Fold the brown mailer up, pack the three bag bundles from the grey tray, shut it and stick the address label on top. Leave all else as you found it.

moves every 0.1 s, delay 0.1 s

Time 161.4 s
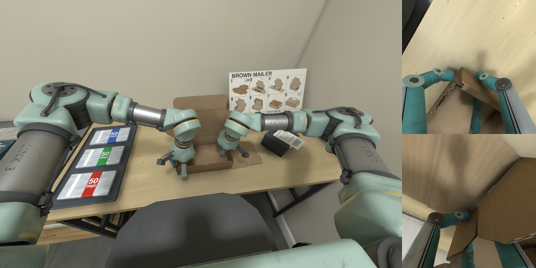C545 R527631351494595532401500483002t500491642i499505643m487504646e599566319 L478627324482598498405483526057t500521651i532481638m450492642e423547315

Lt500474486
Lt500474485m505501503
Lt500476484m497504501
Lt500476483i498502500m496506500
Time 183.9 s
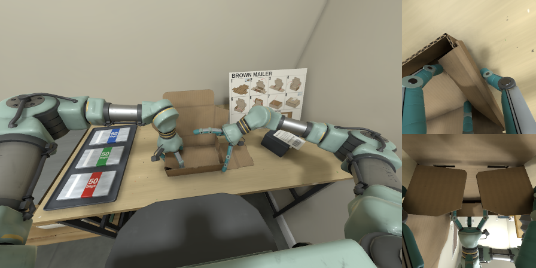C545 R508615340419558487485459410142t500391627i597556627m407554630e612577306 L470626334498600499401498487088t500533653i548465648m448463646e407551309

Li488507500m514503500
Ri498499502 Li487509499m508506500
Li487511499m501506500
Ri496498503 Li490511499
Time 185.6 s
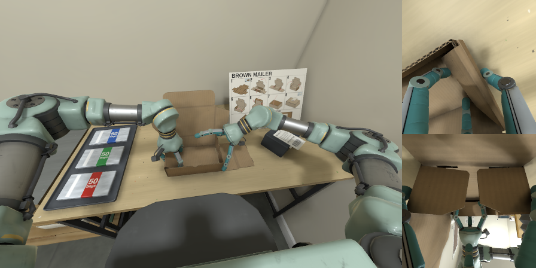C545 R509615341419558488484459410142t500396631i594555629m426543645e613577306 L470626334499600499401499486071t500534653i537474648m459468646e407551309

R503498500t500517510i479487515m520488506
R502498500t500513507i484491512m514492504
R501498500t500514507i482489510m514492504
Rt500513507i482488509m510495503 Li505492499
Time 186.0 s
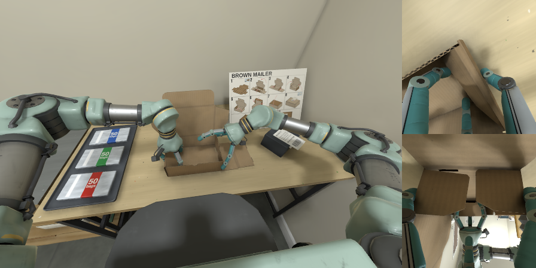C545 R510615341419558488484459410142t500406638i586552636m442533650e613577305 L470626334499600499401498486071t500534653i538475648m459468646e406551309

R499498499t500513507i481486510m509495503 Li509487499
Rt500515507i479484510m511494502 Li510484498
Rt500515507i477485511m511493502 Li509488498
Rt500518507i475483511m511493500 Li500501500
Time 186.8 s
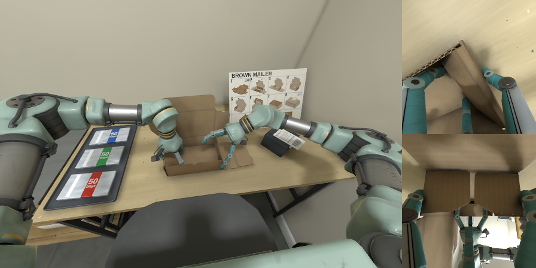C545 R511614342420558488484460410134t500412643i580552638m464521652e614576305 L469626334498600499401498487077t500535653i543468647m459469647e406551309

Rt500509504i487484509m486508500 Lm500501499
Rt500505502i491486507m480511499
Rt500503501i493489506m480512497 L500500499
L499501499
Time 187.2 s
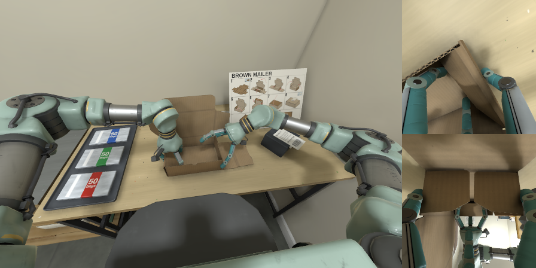C545 R511614341419558488484459410142t500409641i583549638m447531652e614577305 L469626334498600499401498487076t500535653i542468648m459469646e406551309

Ri490490507m495503499 L498502500i498502499
Rt500508504i488489507m502499500 L497502500
Rt500511505i485488509m507496502 L496503500i497503499
Rt500513506i482486510m511494502 L496503500m500499501
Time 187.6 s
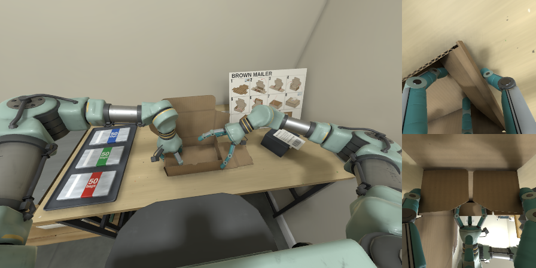C545 R510614341419558488484459410142t500409641i583548638m444533651e613577305 L469627334498600499401498487074t500533653i540470647m459469646e406552309

Rt500515506i478484510m513492501 L496502499i499502500
Rt500524508i468476512m523486500 Li501501501
Rt500525508i467474512m521488499 Li503500502
Rt500529509i466470513m517490497
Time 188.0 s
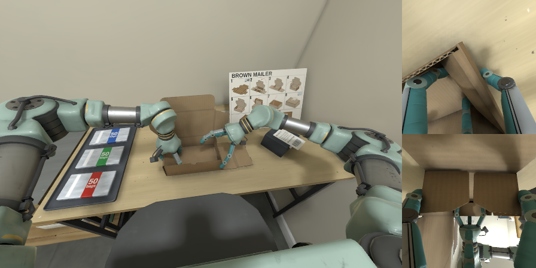C545 R510614341419558488484459410132t500412643i579551639m465520652e613577305 L468628334499600499401498487074t500533653i541470648m459468647e405552308

Rt499524508i472471512m503498498 Li502499501
Rt499516506i482475511m488507500 Li500499500
Rt499511505i488478509m479512501 Li499499499m500501499
Rt499508503i492483507m477514499 Lt500491496i488513499m510514500
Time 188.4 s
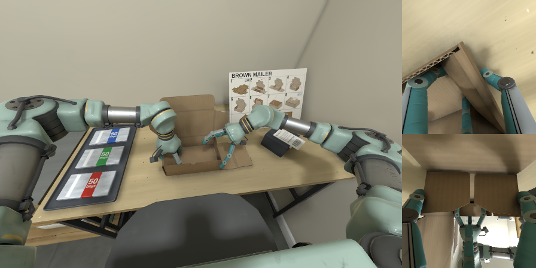C545 R511614341419558488484459410137t500410642i580551639m461522651e614577305 L468628334498600499401498487075t500533653i542469649m459468647e405552308

Rt499508504i493487506m481511498 Lt500483494i493511501m502510503
Rt499508503i494490505m487508497 Lt500474491i488514498m511515498
Rt499508504i494492505m491505498 Lt500475491i488514497m511515497
Ri493493505m494503499 Lt500475489i488514496m511515496
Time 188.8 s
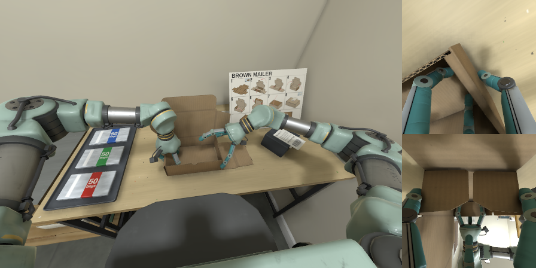C546 R511614341420558488483459410142t500408641i584548638m442534649e614576305 L467628334498600499401498486047t500523649i531483647m468483646e405552308

Rt499509505i489492507m499500500 L502498500t500477489i488512495m512513495
Rt500511505i485491509m504498501 Li486509494m513509494
Rt500515506i479488511m511494502 Lt500480492i485505494m516504494
Rt500521508i471484513m520489502 Li484502493m517500494
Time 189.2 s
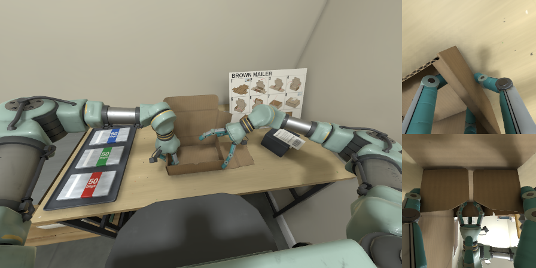C546 R511614341420559488483459410142t500409642i585549637m443533649e614576305 L467628334498600499401498486020t500518647i516493642m482493641e405552308

Rt500526509i462478514m526485500 Li488502496m511500499
Rt500526509i461476514m522487499 Li490503497m508501501
Rt500523507i466475513m512493499 Li494504499m507505500
Rt500517506i475476512m495503501 Lm508507496
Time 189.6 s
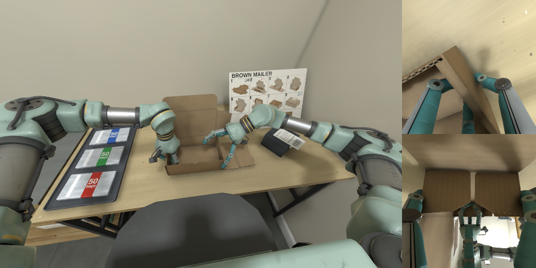C545 R512614342420559488483459410130t500413644i580553638m469518649e614576305 L467628334498600499401498486008t500519649i506494639m493493641e405552308

Rt500511504i482479511m484509501 Li495503498m510508494
Rt499507503i488482509m478513500 L503496499501500498500m510508493
Rt500507503i489485508m481511498 L502497499501500497500m511508493
Rt500508504i490488507m486508498 L499497499501500496500
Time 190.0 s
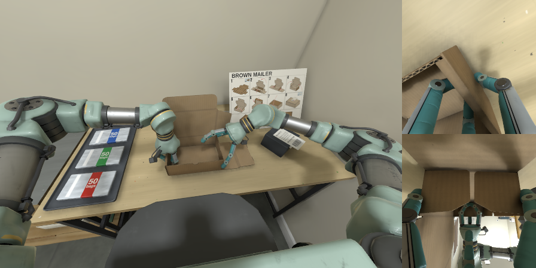C546 R511614341420559488484459410142t500408641i583550638m447531650e614576305 L467628334499600499401499486007t500519649i506495640m494495641e404553308

Rt500508504i491491507m490506498 L498498499501501496500m511508492
Rt500507504i491492506m493504498 L497498499501501496500
Rt500508504i489491507m498501499 L496499498501500495500
Rt500511505i485489509m505497501
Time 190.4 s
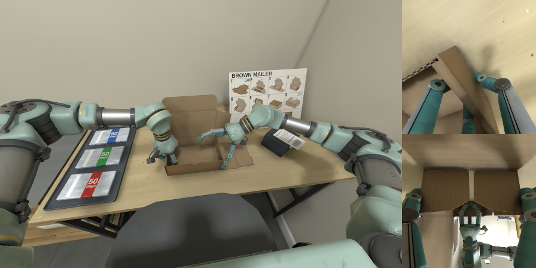C546 R511614341420558488484459410142t500408642i584550638m440535648e614576305 L466628334503600500401503486007t500518649i506494641m494494641e401554306

Rt500515506i481486510m511493502 L498498498
Rt500519507i474481512m518489502 Lm510511491
Rt500521507i471478512m519489501
Ri471476512 L501498499
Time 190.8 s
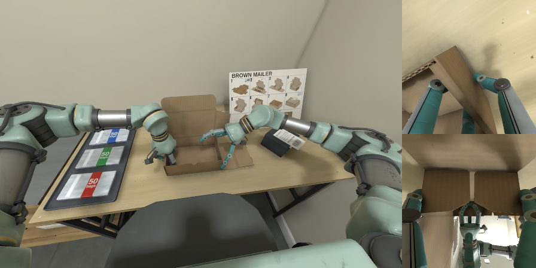C545 R511614341420558488484459410140t500412643i581552638m456525650e614577305 L465629333505600500401505486006t500517648i506494641m494494641e399554305

Rt500517506i475476512m505497500
Rt500511504i483479510m492505500 L501499499500501501500m511510491
Rt499508504i487481510m486509500 L502500499500501504500
Rt499507503i490484508m484510499 L503501499499501508500
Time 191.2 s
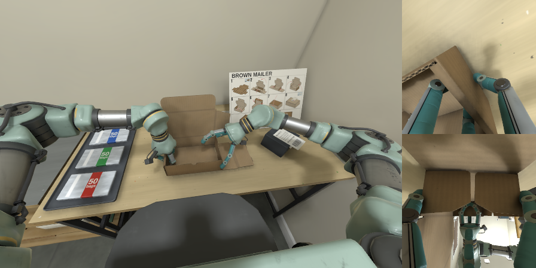C545 R511614341420558488484459410142t500411642i581552638m455526650e614576305 L465629333503600500401503486006t500517648i506495640m494495641e400554306

Rt500507503i491487507m487508498 L503502499499500510500
Rt500507503i491490506m490505498 L503503500499500511500
Rt500507503i491491506m493504498 L502503500499500512500
L502504500499500511500
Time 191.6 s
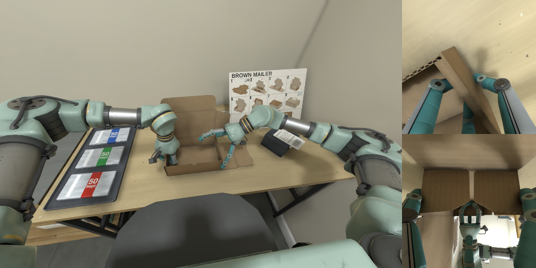C545 R511614341419558488484459410142t500409642i583550638m441534648e614577305 L465630334490600499401490486004t500516648i506495640m495495641e408551310

Rt500509504i488490508m501499500 L502505499499500509500
Rt500510505i486488509m505497501 L501505499499500506500i494502497
Rt500513506i481486510m510494502 L501505499
Rt500518507i474481512m517490502
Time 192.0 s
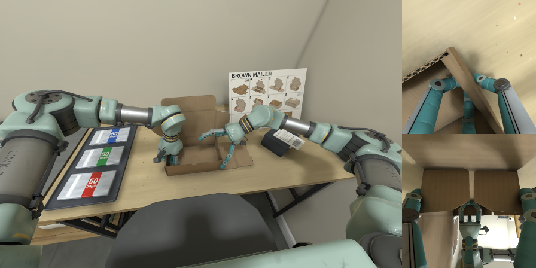C545 R511615341419558488484459410142t500410642i583550638m444532649e613577305 L465630334481598497403481486004t500516648i507496640m495496640e414550312

Rt500521507i471479512m518489501
Ri472478512
Rt500517506i475479512m505498500
Rt500512505i481481511m494504500
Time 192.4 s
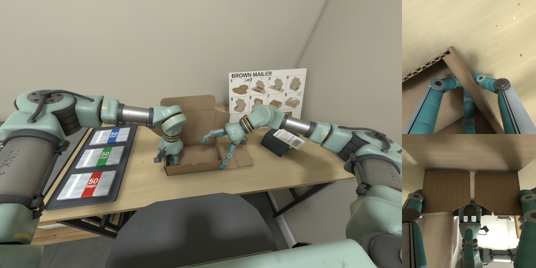C545 R511614342420558488484460410137t500412643i581552638m461522650e613577305 L465630334481598497403481486004t500516648i507496640m496496640e414550312

Rt500509504i484483510m487508500
Rt500507503i488485508m484509499 Li511493506m488496505
Rt500507503i490488507m486508498 Li512493505m488495504
Rt500507503i491490506m489506498 Li512494504m487496505
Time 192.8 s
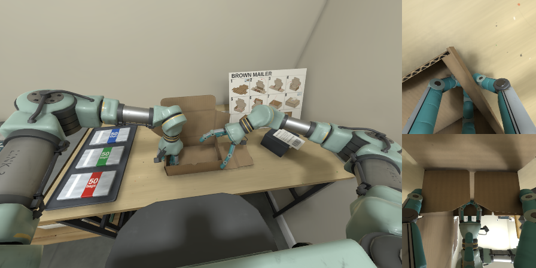C545 R511614342420558488484459410142t500409642i583550638m446531649e614577305 L465631334481598497403481486008t500515647i510493642m492493642e414550312

Rt500507503i491491506 Li513494505m486496505
Rt500507504i490491507m497501500 Li516494506m483497506
Rt500509505i487489509m503498501 Li516495506m483498506
Rt500513506i483487510m508495502 Li516495505m482498505
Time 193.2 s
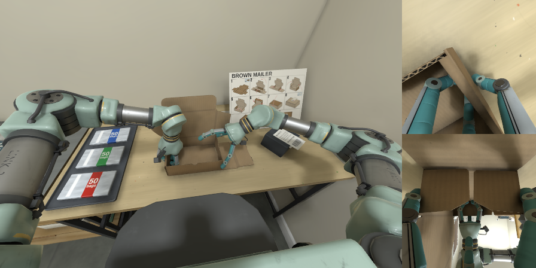C545 R511615342420558488484459410142t500408642i584549638m440534649e614577305 L465630334481598497403481486014t500514647i514492642m487493643e414550312

Rt500518507i476483512m517491502 Li516494505m483497505
Rt500522508i470479513m521488501
Rt500522508i469478513m518490500
Rt500520507i471478513m509495500
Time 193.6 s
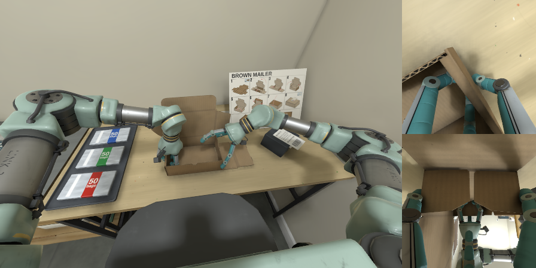C545 R511615342420558488484459410138t500412643i582551639m460523650e614577305 L465630334482598497403481486018t500514647i518492643m483493643e413550312

Rt500516506i476479512m498501500
Rt500511504i482482510m488507500
Rt500508503i485484509m484509499
Rt500507503i489487508m483510498 L501503499500501499500t500491496i506495502m494495502
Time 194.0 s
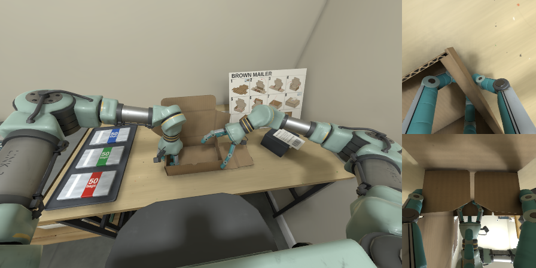C545 R511615342420558488484459410142t500410642i582551638m453527651e614577305 L465630334482598497403482486020t500514647i519492643m482493643e413550312

Rt500507503i490489507m487508498 L501500499500501497500t500499500i500499500m500499500
Rt500507503i491491506m490506498 L500497499501501496500t500502501i501500500m499500500
Ri492492506 L500493499501501495500t500503501i502499500m498499500
Ri491491506 L499491499501501494500t500503500i503498499m496498499
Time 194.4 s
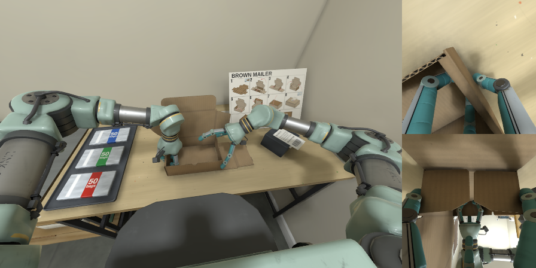C546 R510615341420558487484459410142t500410642i583550638m440535648e613577305 L465630334485599498402485487023t500518649i520492643m482492643e411550311

Rt500508504i488490507m502499500 L498489499500501494500t500512501i505496497m495496497
Rt500510505i486488508m506497501 L498490499500501494500t500533501i513490493m487491493
Rt500515506i481484510m513492502 L498491499501500496500t500538500i520486505m480487503
Rt500522508i474478512m522487502 L498492498501500496500t500528498i516489507m483488507
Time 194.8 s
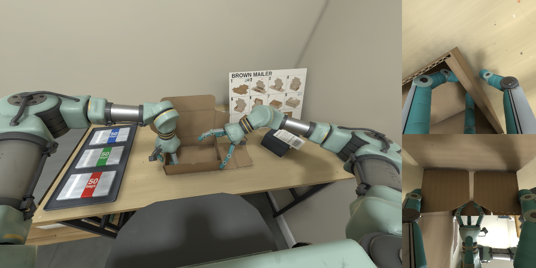C545 R510614341419558487484459410142t500411643i581551639m447531649e613577305 L465626334493600499401493488070t500552650i534481642m466482641e407550309

Rt500522508i472476512m520488501 L499493498t500512496m490493507
Rt500520507i475475512m512493500 L499492498500500497500t500501498i503498503m498498503
Rt499515505i480476511m499500500 L499493499500500497500t500497498m501500500
Rt499511504i486478509m489506500 L499493499500500497500t500495499i499500500
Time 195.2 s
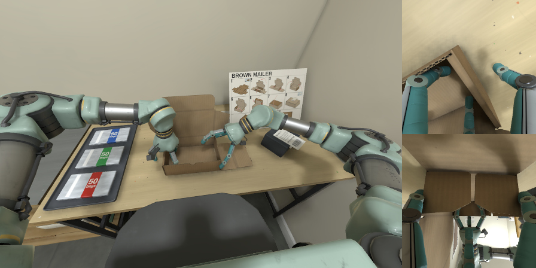C545 R510614341419558488484459410135t500413644i579553639m462522650e613577305 L465624334496600499401496488083t500557647i541477647m461478646e404549308

Rt499508503i490480508m485509499 L499493499500500497500t500494499i498501499m501500500e497495498
Rt499507503i492484507m485509499 L499494499t500494500i497501499e497495498
Rt499507503i494487506m488507498 L499495499501500498500t500494500i498501499e499497499
Ri494490505m491505498 Lt500494500e498502499
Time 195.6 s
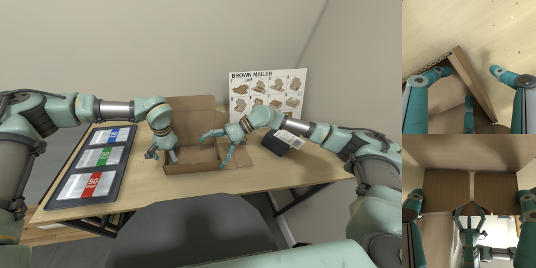C546 R510614341419558488484459410142t500409642i581550639m444532649e613577305 L465622334499600499401499488075t500549646i538478646m462478646e403547307

Rt500507504i495491505m493504499 Lt500494500
Rt500507503m495503499 L499499499500500500500
Ri493491506m499501500
Rt499511505i488488508m505497501 Lt500510500i494504501m507504501
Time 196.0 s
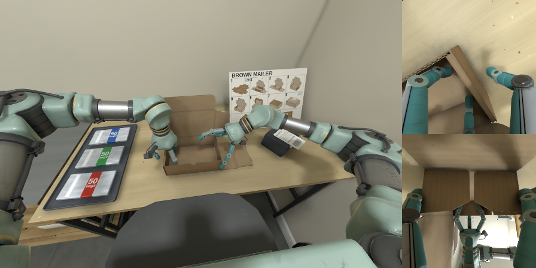C545 R510614341419558488484459410142t500410642i583550638m439535648e614577305 L465622334499600499401499488072t500544647i537478646m462478646e403547307

Rt499514506i483485510m511493502 Lt500510500
Rt499518507i477481511m517490502
Ri478480511m514492501 Li497502500m503502500
Rt499516505
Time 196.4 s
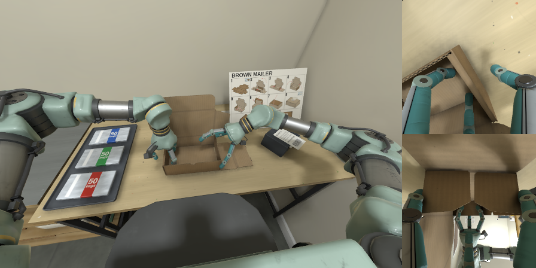C545 R510614341419558488484459410141t500412644i580552639m454527650e614577305 L465622334499600499401499488069t500554647i532482647m468482647e403547307

Rt499513505i483479510m500500501
Rt499510504i487481509m493504500
Rt499507503i491483507m489506499
Rt499507503i493486506m489507498
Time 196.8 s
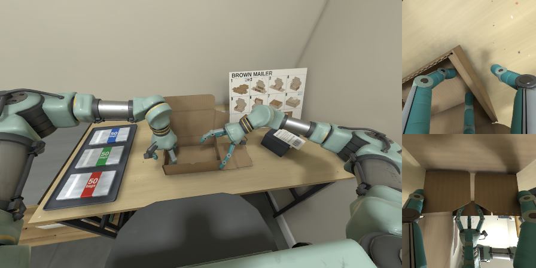C545 R510614341419558488484459410142t500410643i581551639m449529650e614577305 L465622334499600499401499488068t500554646i531482647m469482647e403547307

Rt499507503i494488505m490506498
Rt499506503i494491505m492505498
hold
Rt499508503i491490506m499500500
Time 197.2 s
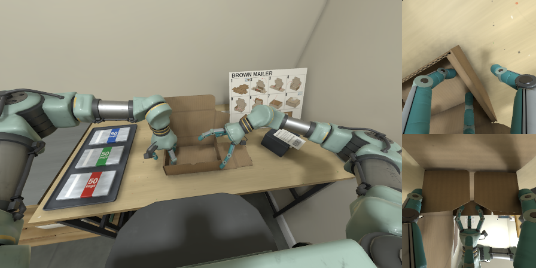C545 R510614341419558488484459410142t500409642i582550639m440535648e614577305 L465622334499600499401499488068t500554646i531482647m469482647e403547307

Rt499509504i489488507m503498501
Rt499512505i487487508m506496502
Rt499514506i483483510m511494502
Rt499518507i478480511m516491502
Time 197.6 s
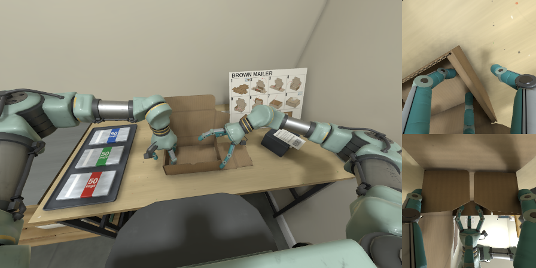C545 R510614341419558488484459410142t500411643i581550639m445531650e614577305 L465622334499600499401499488068t500554646i531482647m469482647e403547307

Rt499519506i477478511m515492500 L499499498
Rt499517506i478478511m509495500
Rt499515505i482478510m501500500
Rt499510504i487481509m492505500
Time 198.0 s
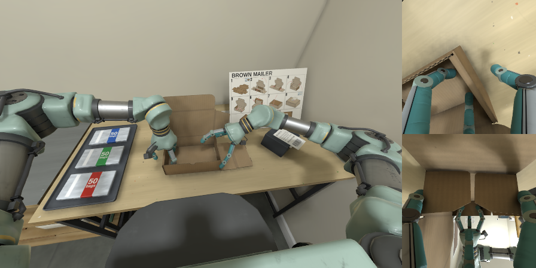C545 R510614341419558488484459410138t500412643i580552639m458525650e614577305 L465622333499600499401499488068t500554646i531482647m469482647e402547307

Rt499508503i490483507m488507499
Rt499506503i493487506m485508498 L500498499
Rt499506503i494489505m488507498 L500492498
Rt500506503i494491505m491505498 L500483497
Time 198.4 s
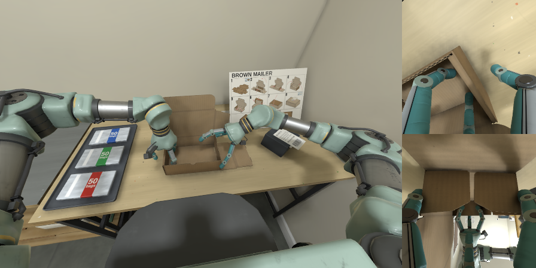C546 R510614341419558488484459410142t500409642i581550639m444533649e614577305 L465622333499600499401499488068t500554646i531482647m469482647e403547307

Rm494503499 L500472495501501500500
Rt499508504i492490506m499500500 L500465493501503501500
Rt499510504i490488507m504498501 L500468492504510502500
Rt499512505i487486508m508495501 L500476492506518503500
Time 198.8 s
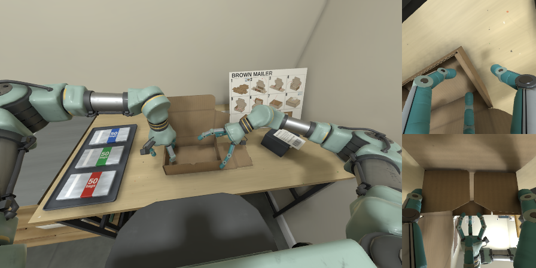C545 R510614341419558488484459410142t500410643i582550639m441534649e614577305 L465611332497600502400498494068t500554646i531482647m469482647e402540305

Rt499516506i481482510m514492502 L499486493508523504500
Rt499518507i477479511m516491502 L499491494509525505500
Rt499518506i478479511m512493501 L499494494509526505500
Rt499516505i480479510m505497500 L499495494510528506500
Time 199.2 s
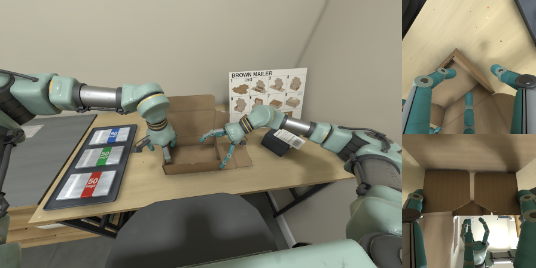C545 R510614341419558488484459410139t500413644i580552639m457525650e613577305 L465608330494599514403491524068t500554646i531482647m469482647e402534304

Rt499513505i484480510m498501500 L498496494510529507500
Rt499509504i488482509m491505500 L498496495510530508500
Rt499507503i491484507m488507499 L498497497510530509500
Rt499507503i493487506m488507498 L499497499510530510500
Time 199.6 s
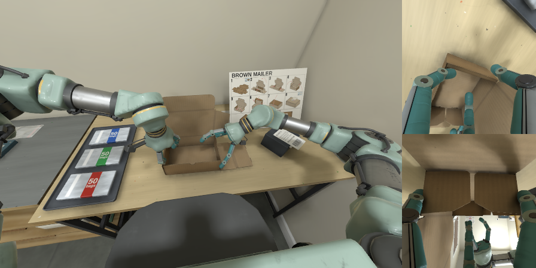C545 R510614341419558488484459410142t500410642i581550639m448530650e613577305 L464607330493595529420477555068t500554646i531482647m469482647e402530303

Rt499506503i494489505m490506498 L498499501509529511500e507485499
Ri494491505m492505498 L499499502509529512500
Rt500506503 L498500504509528513500
Rt499508503i493491505m499501499 L498501505509528513500
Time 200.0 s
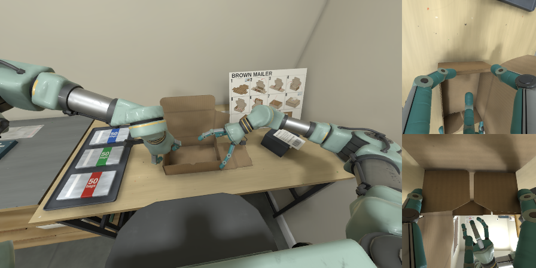C545 R510614341419558488484459410142t500409642i582550639m440535648e613577305 L464607331491591540444462573068t500554646i531482647m469482647e405525303

Rt499510504i490489507m504498501 L498502505508525513500
Rt499513505i486486508m508495502 L498503505508523512500
Rt499515505i482483509m512493502 L498506504507521512500
Rt499516506i480482510m513492502 L498508504507520511500e510496503
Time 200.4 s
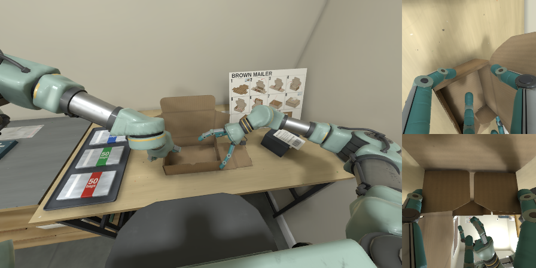C545 R510614341419558488484459410142t500412643i581550639m446531649e613577305 L464608333492585551474448581068t500554646i531482647m469482647e408522303

Rt499516506i480480510m511494501 L498514503505515508500
Rt499515506m506496500 L499519501503509505500
Rt499514505i484480509m500499500 L499524500501504502500
Rt499511504i488482508m494504499 L499524499
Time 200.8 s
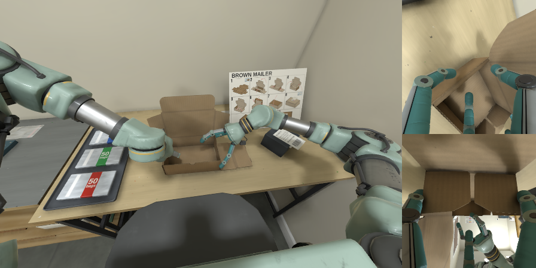C545 R510614341419558488484459410140t500412643i580551639m456525650e613577305 L463614335492582556490443582068t500554646i531482647m469482647e411524305

Rt499508503i491484507m489506499 L499517499
Rt499506503i493487506m488507499
Rt499506503i494489506m490506499 L499501499
Rt499506503i494491505m492505498
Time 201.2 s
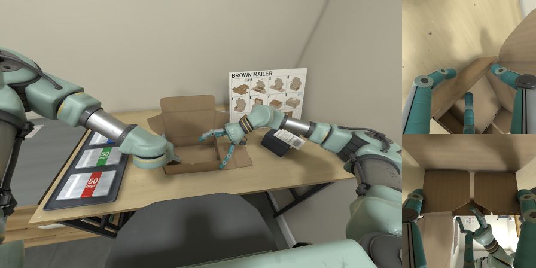C545 R510614341419558488484459410142t500410642i581550639m444532649e613577305 L463619335493582556490443582068t500554646i531482647m469482647e412528307

Rm496503499
Rt499508504i492490506m500500499 Li493504500m507504500
Ri491489506m502499500 Li494504502m506503502
Rt499511504i489488507m504497501 Li490505499m514508495
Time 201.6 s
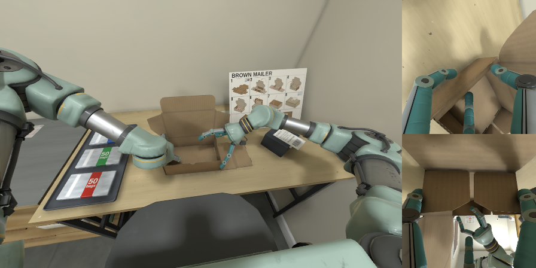C545 R510614341419558488484459410142t500410643i582550639m442534648e613577305 L463619335493582556490443582062t500554646i527484647m473484647e412528307

Rt499514506i485485509m508495502 Li489506498m514508495
Rt499515506i484484509m509494502 Li488507497m514508494
Rt499515505i482482509m510494501 Li490506497m513508493
Rt499513505i482481510 Li490506497m512507493
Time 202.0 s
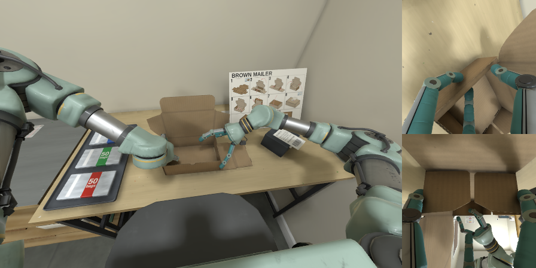C545 R510614341419558488484459410142t500412643i581551639m450528650e613577305 L463619335493582556490443582041t500554646i517491646m488493641e412528307

Rt499512504i484481509m502499500 Li489506496m512507493
Rt499511505i486483509m497502500 Lm510506494
Rt499509504i489485508m493504500 Lm511505493
Rt499508503i492487506m491506499
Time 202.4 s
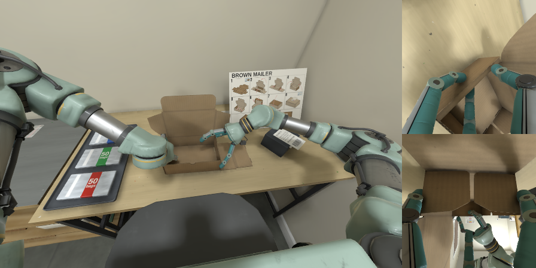C545 R510614341419558488484459410142t500410643i580550640m449529650e613577305 L463619335493582556490443582035t500555646i515495645m494499638e412528307

Rt499507503i494489505m491506498 Li490501497m510503494
Rt499507503i495490504m493504498 Lt500498501
Rt499507503
Lt500497501i490501496
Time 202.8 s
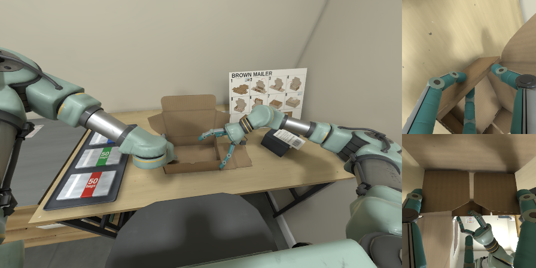C545 R510614341419558488484459410142t500410642i581550639m441534648e613577305 L463619335493582557490443582035t500554647i515495646m494499638e412528307

Rt499508504i493490505m500500501 L500499499500499500500
Rt499509504i492489506m502499501 L499499499500497500500
Rt499512505i491488507m504498501 L500500499
Rt499516506i485484509m511494501 L499501499
Rt499520507i478479510m518490501 L499503499
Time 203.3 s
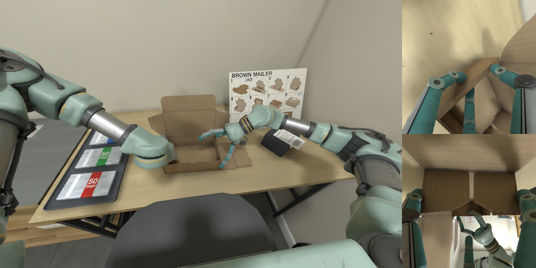C545 R510614341419558488484459410142t500411642i581550639m443533649e613577305 L463619335491582556488443581035t500554647i516494646m495498638e413529308

Rt499519507 L499503499
Rt499516506i478481511m508495500 L500504498
Rt500512501i485495505m503498498 L500505498t500500499
Rt500508500i494501502m498501498 L500507498t500500498
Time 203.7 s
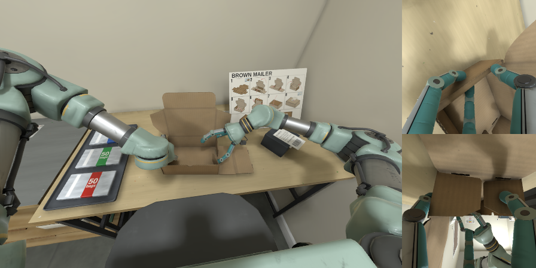C545 R510614342419558488484459410107t500429649i560530650m459524650e613577305 L463620335491582557488442581035t500555647i518497646m497500636e413530308

Rt500507499i496502499m497502498 L500508499t500499497i487498496m507501496
Rt500504498i499502497m497502498 Lt500497497m506500497
Ri501502498m497501499 Lt500494499m506499498
Rt500502499i503502498m497502499 Lt500491502
